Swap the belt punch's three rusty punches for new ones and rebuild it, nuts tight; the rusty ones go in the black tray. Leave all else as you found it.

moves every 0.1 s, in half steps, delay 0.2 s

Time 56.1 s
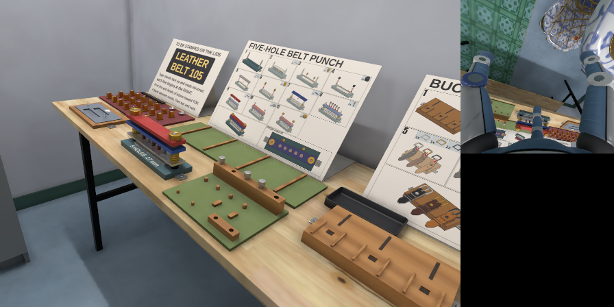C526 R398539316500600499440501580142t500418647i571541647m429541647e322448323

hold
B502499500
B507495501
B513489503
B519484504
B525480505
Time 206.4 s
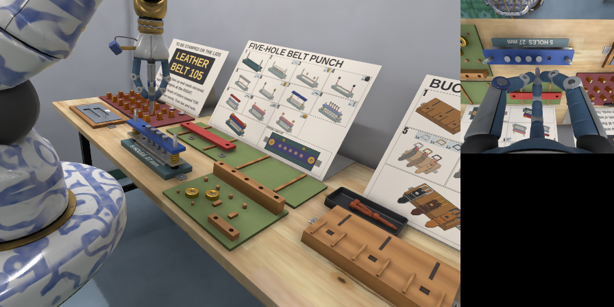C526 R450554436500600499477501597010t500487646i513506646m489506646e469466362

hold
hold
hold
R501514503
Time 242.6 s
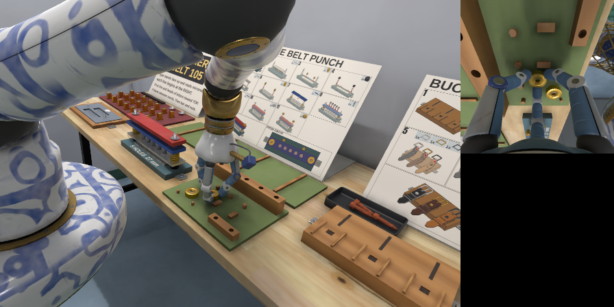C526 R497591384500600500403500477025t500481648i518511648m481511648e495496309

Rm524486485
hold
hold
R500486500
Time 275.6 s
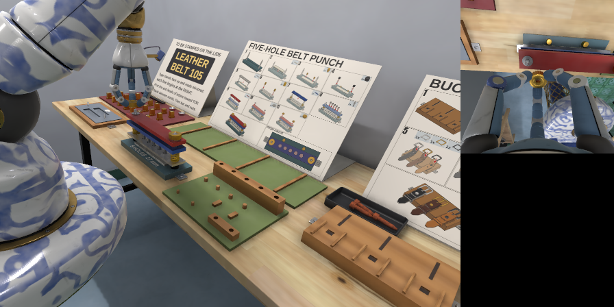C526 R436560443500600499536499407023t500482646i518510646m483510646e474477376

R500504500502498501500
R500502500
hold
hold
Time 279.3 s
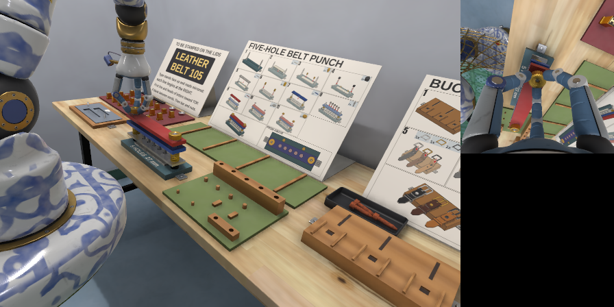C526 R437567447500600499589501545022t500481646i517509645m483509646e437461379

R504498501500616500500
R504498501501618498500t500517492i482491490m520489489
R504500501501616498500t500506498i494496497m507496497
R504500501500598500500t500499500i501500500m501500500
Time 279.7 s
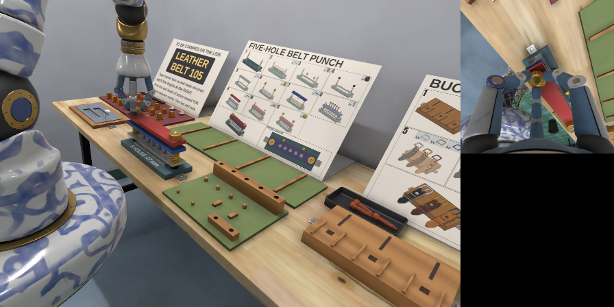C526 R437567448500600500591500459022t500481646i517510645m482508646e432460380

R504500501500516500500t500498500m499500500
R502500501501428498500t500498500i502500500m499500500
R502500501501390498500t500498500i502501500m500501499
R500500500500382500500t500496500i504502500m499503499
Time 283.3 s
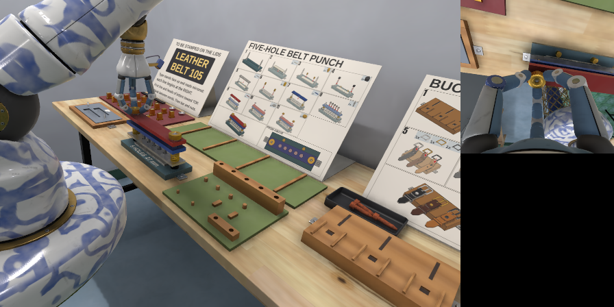C526 R438567448500600500538500407023t500480646i517510646m483510646e475481380

R500500500500616500500t500519491i479489488m522485486
R500498500498616499500t500520489i477487485m524484484
R500498500498616499500t500521489i476486485m526483483
R500500500500616500500
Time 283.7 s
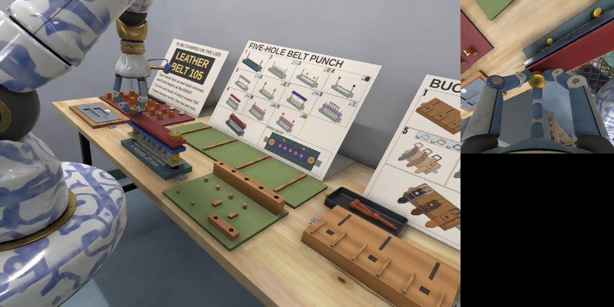C526 R438567448500600500459500409023t500481646i517510646m483510646e468474379

R500498500500618500500i476486484m525483483
R502498501498618499500
R502498501498616499500
R502498501500616500500
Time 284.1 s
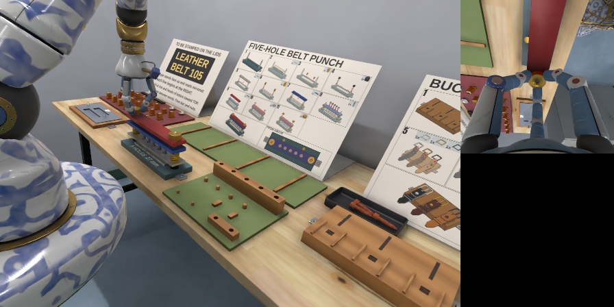C526 R438567448500600500403500475023t500481646i517510646m483510646e459468378

R502498501500616500500e470486500
R502498501498616499500
R501498503498616499500
R502498501500616500500i475487484m524482483
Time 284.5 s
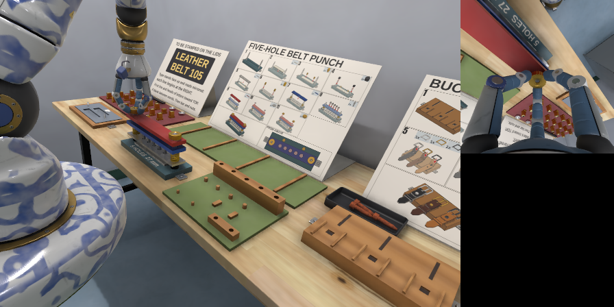C526 R438568448500600500420500560023t500481646i517510646m483510646e451464378

R502498501500616500500
R502498501498616499500
R502498501498616499500
R502498501500616500500
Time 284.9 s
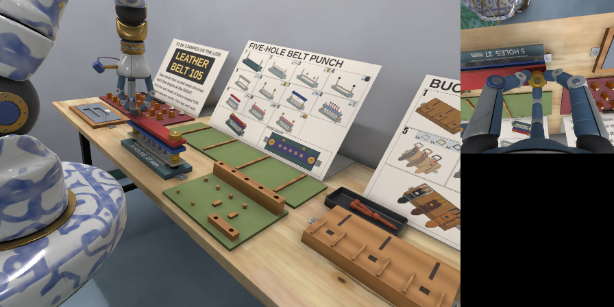C526 R437568448500600500498500600022t500481646i517510646m483510646e444462379

R504498501500616500500
R504498501500616500500
R502498501500618500500
R502498501498618499500e482498502
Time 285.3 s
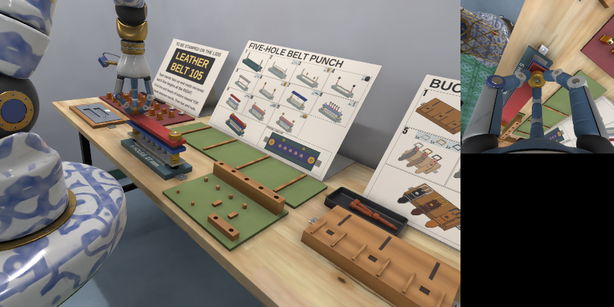C526 R438568448500600500576500564023t500480647i516509646m483509646e438461379

R502498501498616499500i477487485
R502498501501614498500
R502498501501616498500t500517492i483490490m520488489
R502498501500618500500t500506498i494496497m508496497
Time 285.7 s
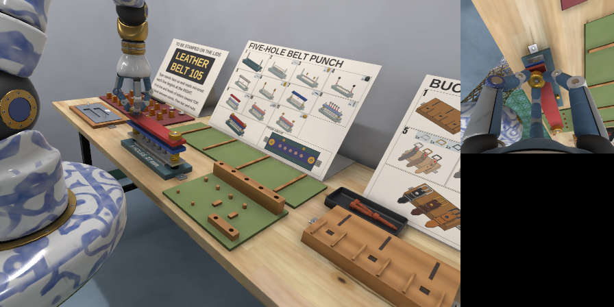C526 R438568448500600500598500480023t500480647i515510645m482508646e433460380

R502498501500600500500t500499500i501500500m501500500
R500500500500516500500t500498500i502500500m500500499
R500500500500428500500t500498500i502500500m499500499
R502500501501390498500t500497500i502500500m499500499
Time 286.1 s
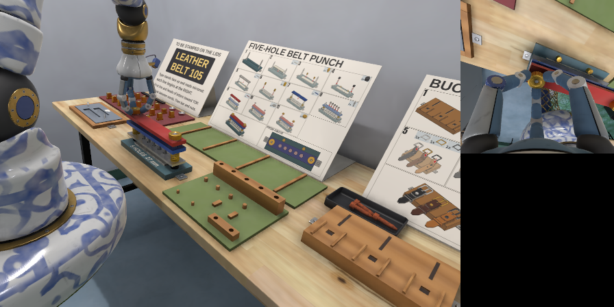C526 R438568448500600500550500413025t500479647i516511646m480510647e428460380

R500500500501382498500t500495500i504502500m498503500
R498500499500382500500i504502501m498504500
R500500500500384500500t500498500i504502501m499503500
R501500498500384500500
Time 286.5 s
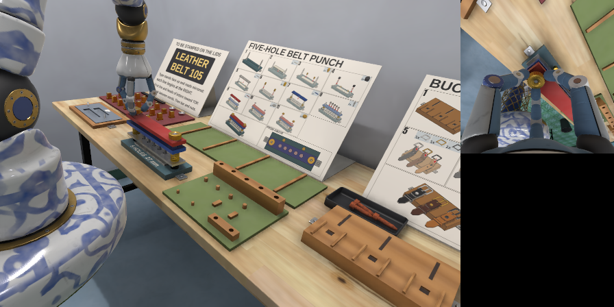C526 R438568448500600500594500466031t500476647i518511646m478510647e432460380

R501500498500384500500e530504498
R500500500500384500500i501500500
R500500500500384500500
R500500500500384500500
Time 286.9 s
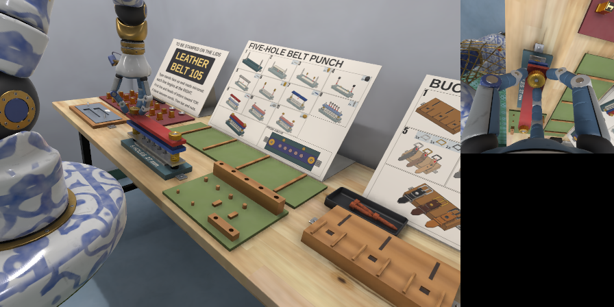C526 R438568448500600500585500552036t500473647i522513647m477513647e437461379

R500500500500384500500
R500500500500384500500
R501500498500384500500
R501500498500384500500
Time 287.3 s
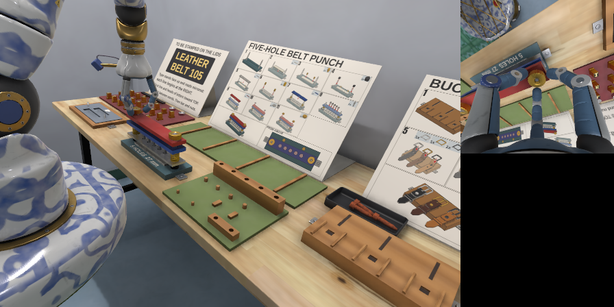C526 R438568448500600500512500599036t500473647i523513647m477513647e443462379

R500500500500384500500
R500500500500384500500e540516500
R500500500500384500500
R500500500500384500500
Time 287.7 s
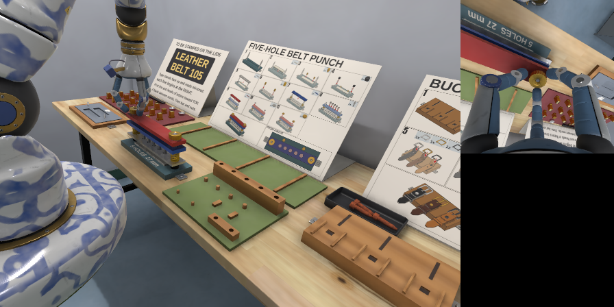C526 R438568448500600500430500571036t500473647i523513647m477513647e449464379

R498500499500384500500
R498500499500384500500
R501500498500386500500
R500500500499384502500
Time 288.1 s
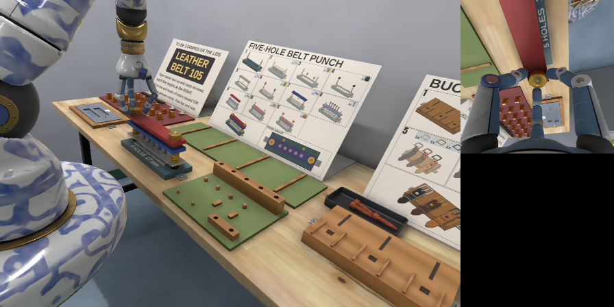C526 R438568448500600500401500489036t500473647i523513647m477513647e458468379

R500500500499384502500t500504500i497498500m503499500
R500500500502384501500t500506500i495497500m505498500
R501500498502382501500t500506500
R501500498500384500500t500506500i495497500m504497500e539536503
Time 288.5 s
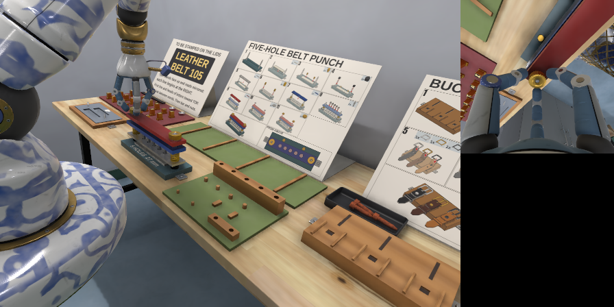C526 R438568448500600499446499416035t500474647i522513647m477513647e466473379

R500500500500392500500t500501500i495497500m505497500
R500500500502434501500t500502499i499499499m501499499
R498500499500478500500t500510495i490493494m512494494
Rt500519491i481488488m521489488
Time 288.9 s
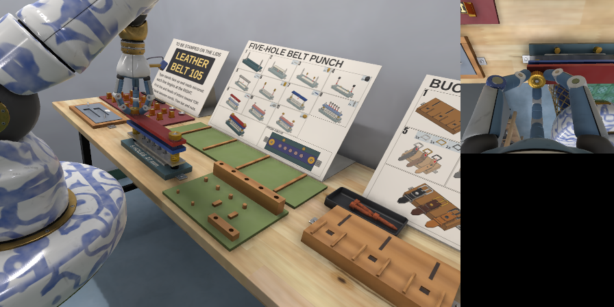C526 R438567448500600500536500407026t500479648i517510648m481510648e475481380

R500500500t500524487i474485482m527486482
R501500498500510500500t500522489m526485483
R501500498500550500500i474485483
R501498498500594500500m525485484
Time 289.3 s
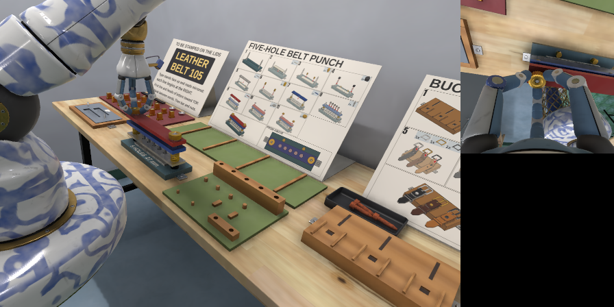C526 R438568448500600500540500408023t500481646i517510646m482510646e475481380

R500498500500614500500
R500498500500616500500e467470497
R500498500500618500500
R500498500498618499500
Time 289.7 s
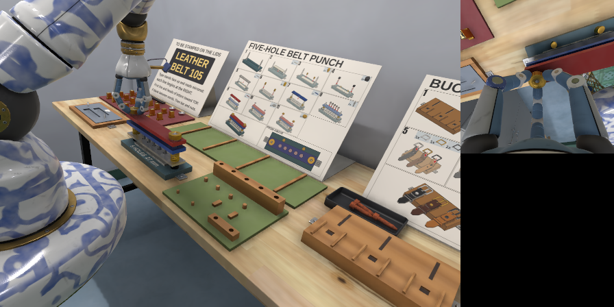C526 R438568448500600500481500402022t500481646i517509646m483511646e470476379

R500498500498616499500
R500498500500616500500
R500498500500616500500
R500498500500616500500i473487483m523483484
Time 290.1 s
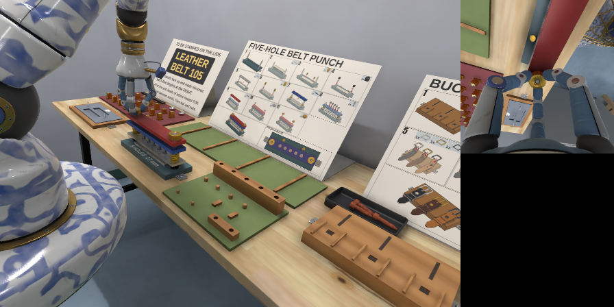C526 R438568448500600500411500454022t500481646i517509646m484511646e461470379

R502498501500616500500
R502498501498616499500e472490501
R501498503498616499500
R501498503500616500500
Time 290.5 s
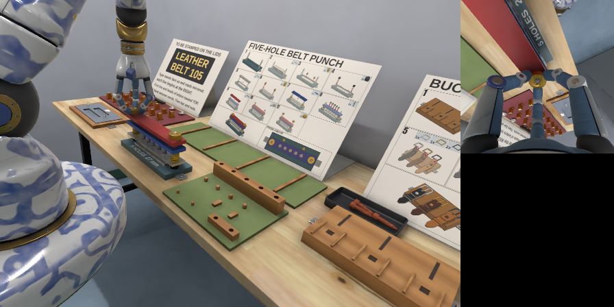C526 R438568448500600500409500541022t500481646i517509646m483511646e453465379

R501498503500616500500
R502500501500616500500
R504498501500616500500
R504498501500616500500
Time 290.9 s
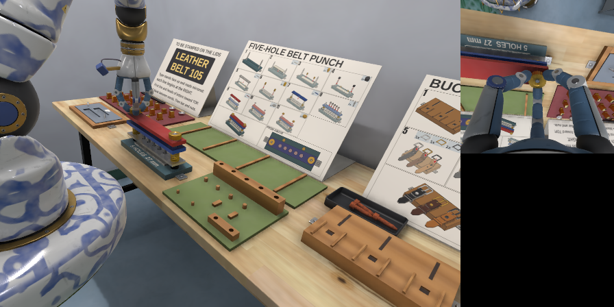C526 R437568448500600500475500597022t500481646i517509646m483510646e446463379

R504500501500616500500
R504498501500618500500
R504498501498616499500
R502500501498616499500
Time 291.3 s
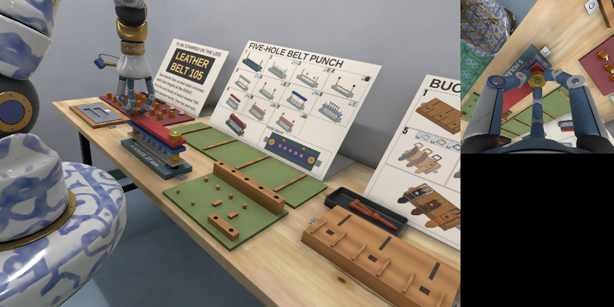C526 R437568448499600500569500572022t500481647i517509646m483510646e438461379

R502500501501616498500
R502498501501616498500
R504498501498616499500
R504500501500616500500t500517492i479490488m519488489
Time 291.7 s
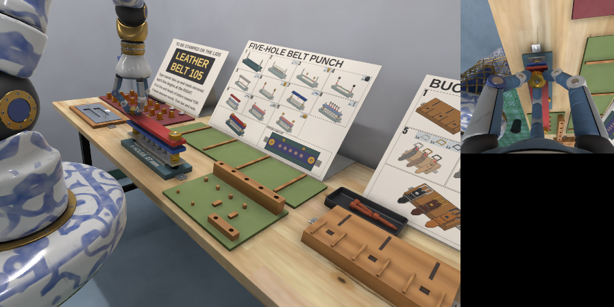C526 R437568448500600500600500502022t500481647i516509646m483509646e434461380

R502500501500616500500t500506498i493496497m507496497e485498501
R502498501498600499500t500499500i501499500m501500500
R502500501498516499500t500498500i502500500m500501500
R500500500501428498500t500498500i502500500m500500499
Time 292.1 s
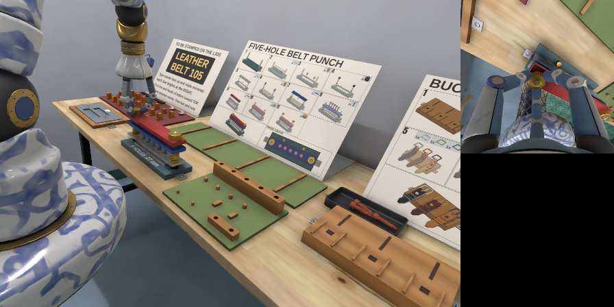C526 R438568448500600500564500423023t500481647i516510646m481510646e429460380

R501500498501390498500t500498500i502500500m500500499
R501500498500384500500t500495500i505502500m498502499
R500500500500384500500t500495499m497503500
R500500500500382500500i504502500
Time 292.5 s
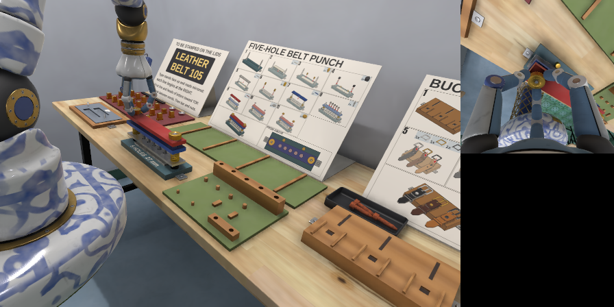C526 R438568448501600500584500446028t500478647i518510646m479511646e431460380

R501500498500384500500t500499499m499501500
R501500498500384500500i501501500
R500500500500384500500t500501500
R500500500500384500500
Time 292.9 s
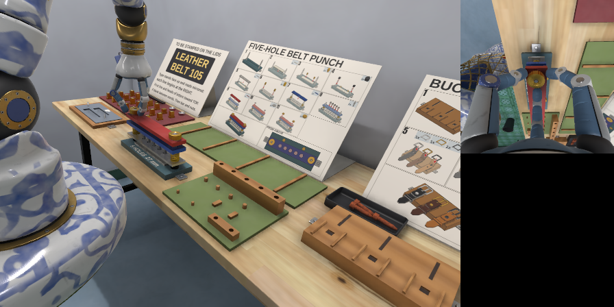C526 R438568448501600500595499532037t500473646i523512646m477513646e436461380

R500500500500384500500
R500500500500384500500e535508498
R500500500500384500500
R500500500499384502500
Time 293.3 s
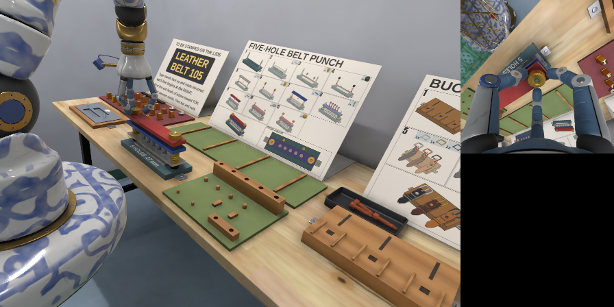C526 R438568448501600500534500594037t500474646i523513646m477513646e441461379

R498500499500384500500
R500500500500384500500
R501500498500384500500
R501500498500384500500
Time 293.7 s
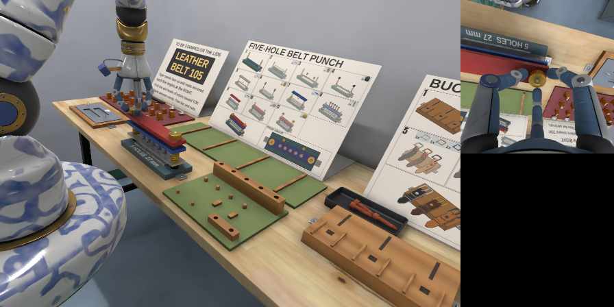C526 R438568448500600500447500585037t500474646i523513646m477513646e448464379

R500500500500384500500
R500500500500384500500
R500500500500384500500e542522500
R500500500500384500500
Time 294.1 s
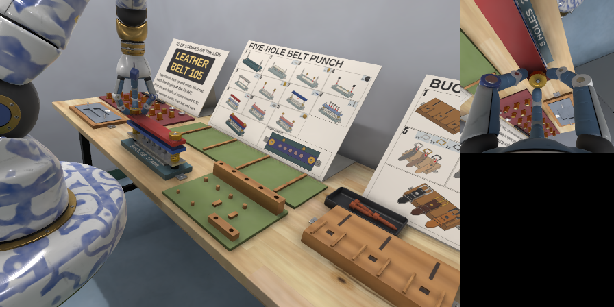C526 R438568448500600500401500511037t500474646i523513646m477513646e456467379

R500500500502386501500
R499500497502384501500t500502500i498499500m501499500
R499500497500384500500t500504500i496498500m503498500
R500500500500384500500
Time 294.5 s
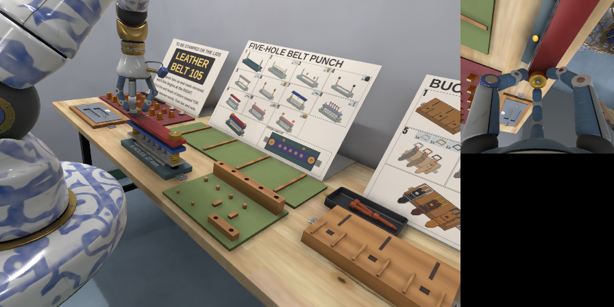C526 R438568448500600500429500430037t500474646i523513646m477513646e464472379

R500500500500384500500t500504500i496498500m504498500
R500500500500392500500t500504500i496498500m504498500
R500500500500434500500t500501500i496498500
R500500500500478500500i499499500m501500500
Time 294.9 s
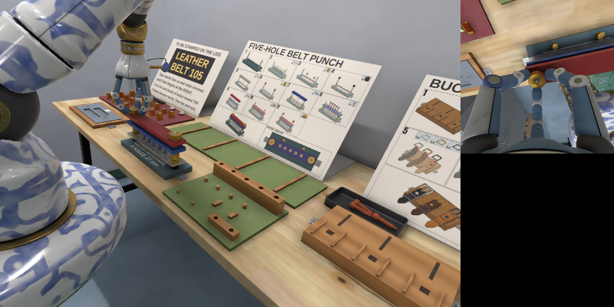C526 R438568448500600500511500401029t500478646i519511646m480511646e472478380

Rt500507497i490494495m510495495
Rt500516492i481488488m520489489
R500500500500508500500t500521489i475485482m526486483e504504499
R501500498500550500500i476485484m524486485
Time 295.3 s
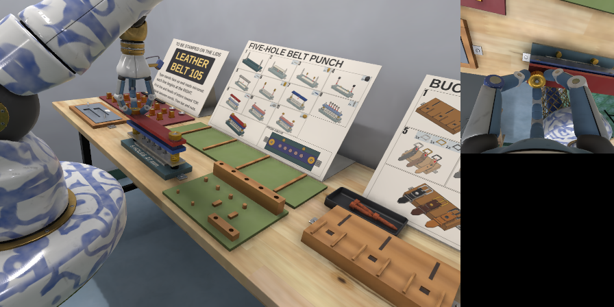C526 R438568448501600500540500408026t500479646i517511647m481510646e475481380

R500498500500594500500
R500498500500614500500
R500498500500616500500
R500498500500618500500
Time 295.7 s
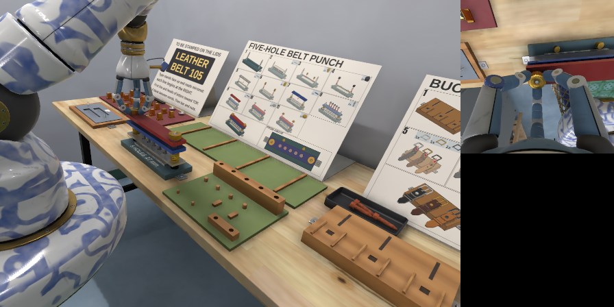C526 R438568448500600500503500400023t500481645i516509645m483510645e472478380

R500498500498616499500
R500498500498616499500
R502498501500616500500e467480499
R502498501500616500500
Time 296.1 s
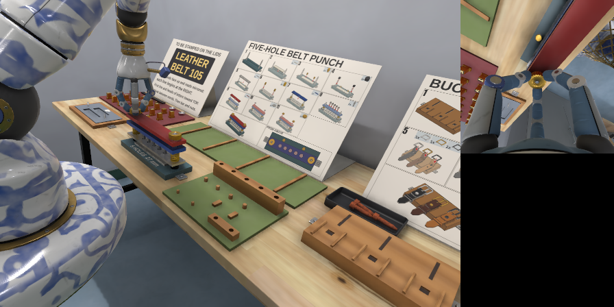C526 R438568448500600500417500444023t500481645i517509646m483510645e461470379

R502498501500616500500
R501498503498616499500
R502498501498616499500t500518491i475487484m522485485
R502498501500618500500
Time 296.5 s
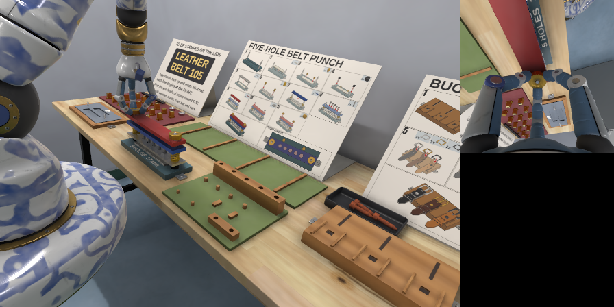C526 R438568448500600500405500530023t500481645i517509646m483511645e453466379

R502498501500618500500
R502498501500616500500
R502498501498616499500
R502498501498616499500
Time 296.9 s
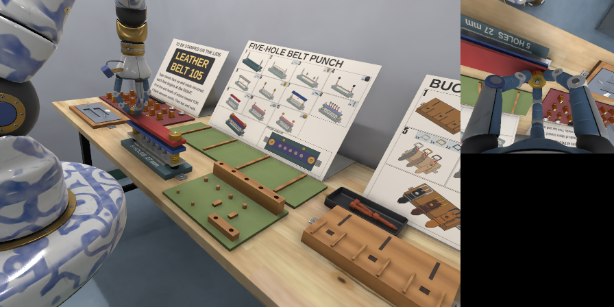C526 R437568448500600500455500589023t500481645i517510646m483510645e447463379

R504498501500616500500e478494501
R502498501500616500500
R502498501500616500500
R502498501498616499500
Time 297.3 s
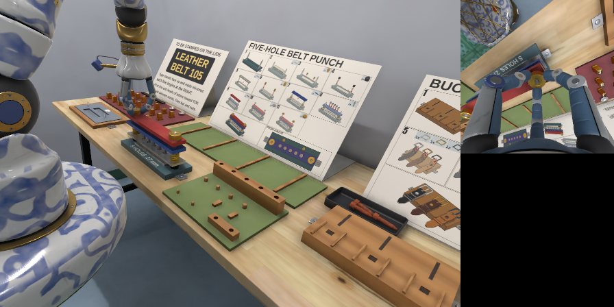C526 R437568448500600500541500591023t500480646i517509646m483509645e441462379

R502498501498616499500
R502498501501616498500
R502498501501616498500
R502498501500616500500
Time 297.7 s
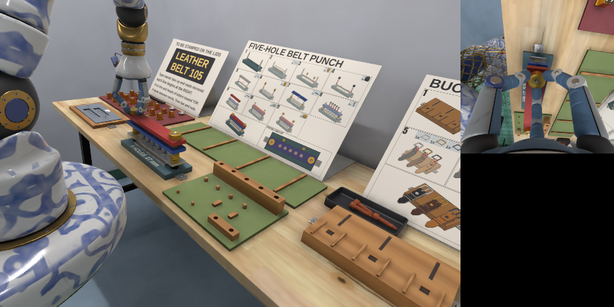C526 R438568448500600500597501524023t500480646i516509645m482509645e436461380

R502498501500616500500t500515493i482490489m518490490
R502498501498616499500t500505498i494496497m507496497
R502498501498600499500t500499500i501500500m501500500
R500498500500516500500t500498500i502500500m500500499
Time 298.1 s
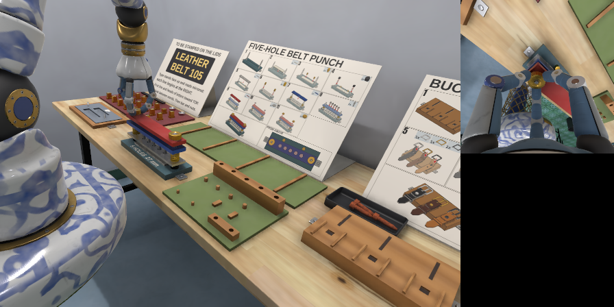C526 R438568448500600500580500439023t500480646i515510645m482509645e430460380

R500500500501428498500t500498500i502500500m500500499
R502500501501390498500t500498500i502500500m499500499e529502498
R500500500500382500500t500498500i502501500m499501500
R501500498500384500500t500498500
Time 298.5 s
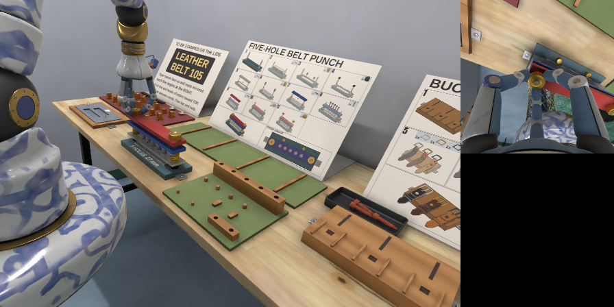C526 R438568448500600500570500428028t500478646i518511646m479510646e429460380

R501500498500384500500
R500500500500384500500m501500500
R500500500500384500500i502501500m500501500
R498500499500384500500t500499500i503501500
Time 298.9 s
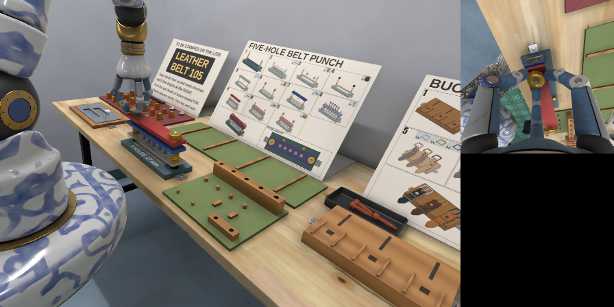C526 R438568448501600500599499510031t500475646i519511646m478511646e435461380

R501500498499384502500
R501500498500384500500m499502501
R500500500500384500500i501501501
R500500500500384500500m499501501
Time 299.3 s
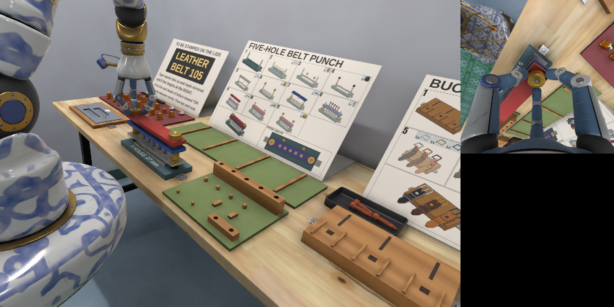C526 R438568448500600500554500584034t500474646i522512646m479511646e440461379

R500500500500384500500
R500500500500384500500e536512500
R500500500500384500500t500499501
R500500500500384500500
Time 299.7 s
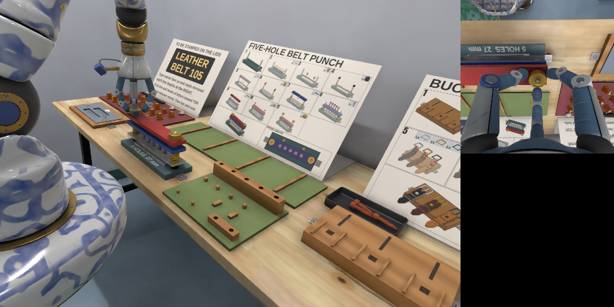C526 R438568448500600500467500594036t500474646i523513647m478513647e446463379

R498500499500384500500t500502501i497498500m503499500
R500500500500384500500t500505500i495497500m505498500
R501500498500386500500t500506500m505497500
R501500498500384500500t500506500i495497500m505497500
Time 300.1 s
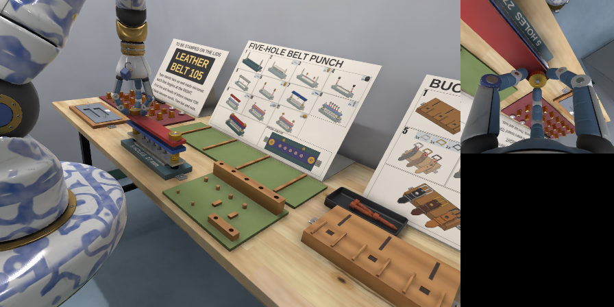C526 R438568448500600500406500533036t500474647i522513647m478513647e454466379

R500500500500392500500t500506500i495497500m502498500e542524502
R500500500499434502500t500504498i495496497m506498497
R500500500500478500500t500512494i485491491m517492491
Rt500518490i477485484m526487484
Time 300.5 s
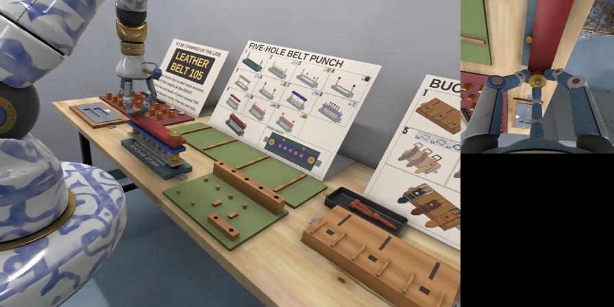C526 R438568448501600500414500450026t500480648i518511648m481510648e462470379

Rt500516492i480487487m523489487
R500498500500508500500i480487488
R500498500500544500500t500516492i479487487m524489487
R500498500500584500500i478487487
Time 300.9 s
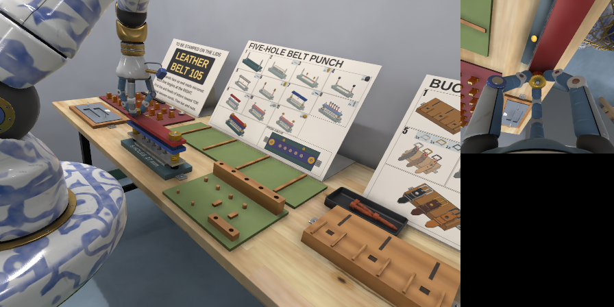C526 R438569448501600500419500441023t500481646i517510646m482509646e463471379

R501498498500602500500
R500498500500606500500t500519490i473487484m525485484
R500498500500606500500t500521488i470486481m527483481
R500498500500604500500t500524486i467485477m529481478
